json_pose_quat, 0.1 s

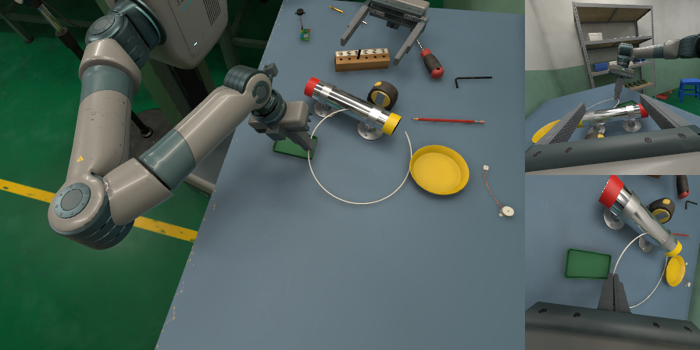R 541 -199 60, 37 23 -90, 90 16 41, 1. L 584 58 152, -13 -99 -7, -99 13 -2, 128. Base. Camera 703 -558 738, -30 32 -90, 87 48 -12
{"right": {"position": [0.541, -0.199, 0.060], "rotation": [0.076, 0.613, 0.757, 0.212], "gripper": 0.001}, "left": {"position": [0.584, 0.058, 0.152], "rotation": [0.507, 0.476, -0.556, 0.456], "gripper": 0.128}, "base": [0.000, 0.000, 0.000]}

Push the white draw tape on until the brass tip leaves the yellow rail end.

{"right": {"position": [0.533, -0.175, 0.067], "rotation": [0.090, 0.690, 0.699, 0.167], "gripper": 0.000}, "left": {"rotation": [0.507, 0.476, -0.555, 0.456]}}
